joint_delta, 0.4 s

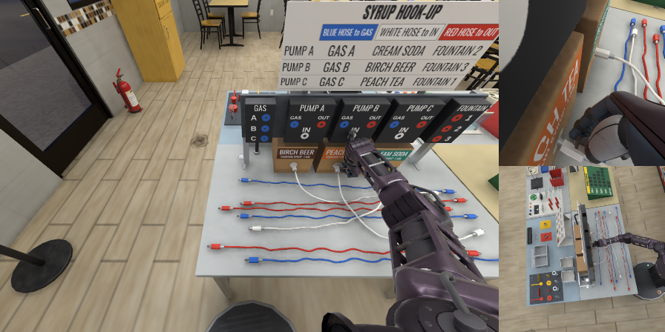R joints 45 45 -41 50 38 -66 119, 577 -464 67, 50 24 -83, -25 -88 -41, 0, tips 12 41 101, 20 44 105, 5 47 106, -8 35 52, -18 34 47. Torso joints 722. Base. Head -9 49. Camera 128 -16 661, 65 -10 -75, -15 -99 0

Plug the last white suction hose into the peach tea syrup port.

R500498499499501500500521t501480504i501514501m500511500r500499503l500499502 B500500500 E500500
